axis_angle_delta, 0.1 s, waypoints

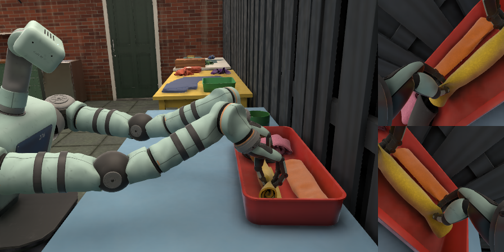R 802 -75 65, 5 0 -100, 100 -1 5, 7, tips 12 29 104, 18 48 105, 3 50 104. L 810 96 68, 5 0 -100, -100 1 -5, 6, tips 13 -30 104, 18 -48 105, 3 -50 105. Base. Camera 640 -767 425, -5 96 -29, 100 4 -4

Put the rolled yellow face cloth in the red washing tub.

right position: -2.0 0.0 -0.4; rotation: 0.01 1.00 0.00 8.5; gripper: 0.1; thumb: 0.1 0.9 -0.3; index: -0.1 -0.5 -0.3; middle: 0.0 -0.3 -0.1
left position: -1.9 -0.1 -0.3; rotation: -0.01 1.00 0.00 8.6; gripper: 0.0; thumb: 0.0 -1.0 -0.3; index: -0.1 0.6 -0.2; middle: 0.0 0.2 -0.1
base: 0.1 0.0 0.0
